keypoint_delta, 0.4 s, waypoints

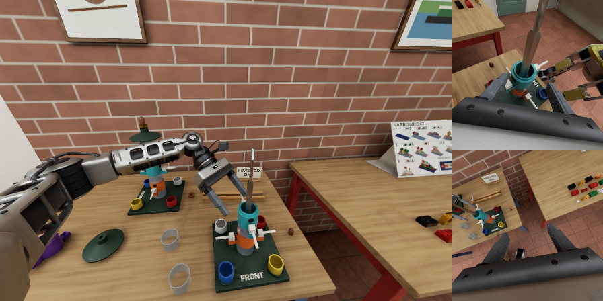R 365 62 79, 3 82 57, 100 0 -5, 79. L 25 307 318, 62 61 -49, -63 0 -78, 80. Base. Camera 499, 0 43 90, 100 0 0

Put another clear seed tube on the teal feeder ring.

R500500500 L347572444552499527506500565 B500500500
